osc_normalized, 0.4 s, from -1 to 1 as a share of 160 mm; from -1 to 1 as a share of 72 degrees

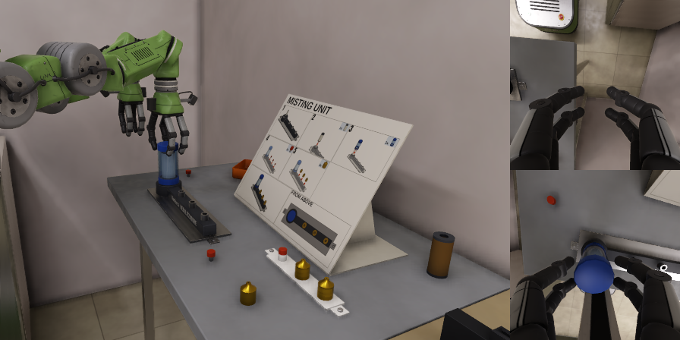R 519 160 135, 0 0 -100, 23 -97 0, 58, tips 19 -37 146, 18 37 146, -18 36 146, -18 -37 146. L 484 432 128, 0 0 -100, -6 100 0, 32, tips 19 24 147, 18 -24 146, -18 -24 146, -18 24 146. Base. Camera 203 -899 418, 46 84 -30, 88 -47 4

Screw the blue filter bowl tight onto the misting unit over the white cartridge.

[0.000, 0.001, -0.003, -0.001, 0.001, 0.545, 0.07, 0.000, 0.000, 0.000, 0.000, 0.000, 0.000, 0.000, 0.000, 0.000, 0.000, 0.000, 0.000, 0.000, 0.000, 0.000, 0.000, 0.000, 0.000, 0.49, 0.000, 0.000, 0.000, 0.000, 0.000, 0.000, 0.000, 0.000, 0.000, 0.000, 0.000, 0.000, 0.000, 0.000, 0.000]
